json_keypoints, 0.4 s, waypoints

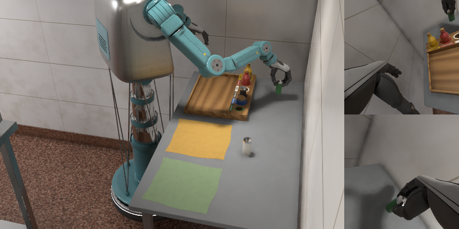R 579 -360 98, 0 0 -100, 90 -43 0, 21, tips 15 29 124, 21 65 125, 3 63 125. L 360 80 167, 1 0 -100, -100 0 -1, 96, tips 15 12 123, 21 -106 124, 4 -106 125. Base. Camera -594 -1765 1147, 33 76 -57, 91 -42 -3
{"right": {"points": [579.0, -359.6, 218.3, 561.0, -351.1, 98.3, 597.7, -368.4, 98.4], "thumb": [15.4, 28.5, 124.0], "index": [21.1, 64.7, 125.3], "middle": [3.4, 63.5, 125.1]}, "left": {"points": [358.7, 80.1, 286.6, 302.0, 80.3, 166.0, 418.0, 80.3, 167.2], "thumb": [15.2, 12.0, 123.1], "index": [21.2, -105.7, 124.2], "middle": [4.1, -106.2, 125.3]}, "base": [0.0, 0.0, 0.000]}

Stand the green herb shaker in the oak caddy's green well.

{"right": {"points": [508.7, -328.5, 266.9, 497.0, -323.0, 147.0, 520.1, -333.9, 146.9], "thumb": [18.1, 52.3, 115.4], "index": [20.1, 46.9, 119.3], "middle": [4.1, 54.2, 121.4]}, "left": {"points": [358.5, 80.2, 286.9, 301.9, 80.4, 166.3, 417.9, 80.5, 167.6]}, "base": [-0.1, 0.0, 0.000]}
